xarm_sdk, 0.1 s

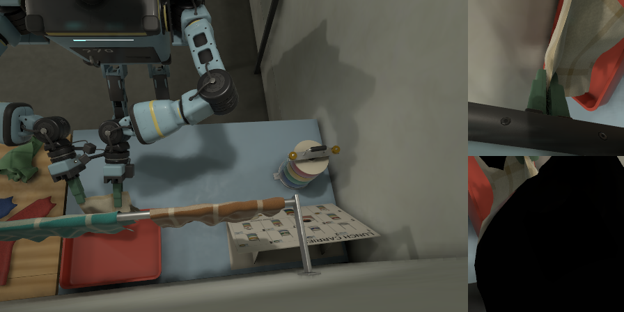R 605 -82 224, 83 24 -51, 53 -1 85, 2. L 621 20 214, 85 -7 -53, -53 -1 -85, 3. Base. Camera 832 252 1106, -35 13 -93, 9 99 10
right.set_servo_cartesian([605.1, -81.7, 223.9, 120.9, -7.8, 101.5])
right.set_gripper_position(19)
left.set_servo_cartesian([621.0, 20.0, 213.8, -121.9, -2.3, -93.0])
left.set_gripper_position(21)
base.move(0.0, 0.0, 0.0)

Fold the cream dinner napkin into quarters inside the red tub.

right.set_servo_cartesian([640.6, -83.5, 223.0, 115.9, -6.9, 102.2])
right.set_gripper_position(3)
left.set_servo_cartesian([657.5, 18.1, 212.8, -116.9, -1.9, -93.2])
left.set_gripper_position(0)
base.move(0.1, 0.0, 0.0)
